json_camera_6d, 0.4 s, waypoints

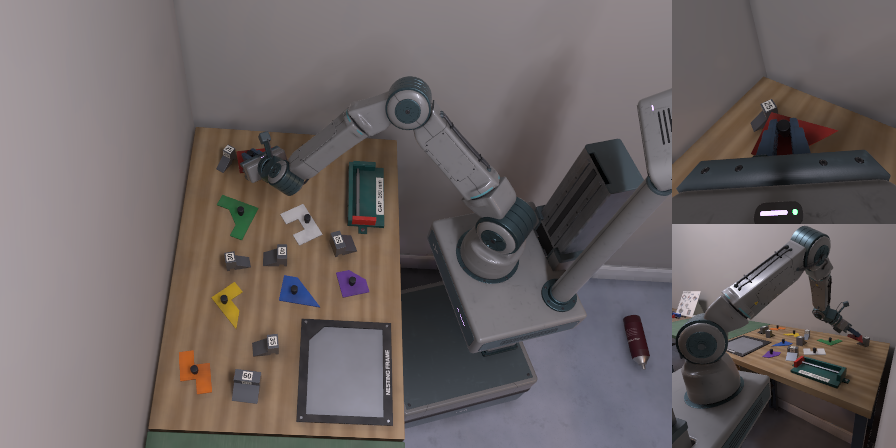R -231 -185 1814, -50 -33 80, 83 -45 33, 17. Base. Camera 1581, 8 -49 -87
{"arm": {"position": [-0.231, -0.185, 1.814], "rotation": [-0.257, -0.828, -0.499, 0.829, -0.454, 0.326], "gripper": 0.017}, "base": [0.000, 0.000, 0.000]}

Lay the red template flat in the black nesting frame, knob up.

{"arm": {"position": [-0.224, -0.078, 1.754], "rotation": [-0.433, -0.672, -0.600, 0.501, -0.733, 0.460], "gripper": 0.000}, "base": [0.000, 0.000, 0.000]}
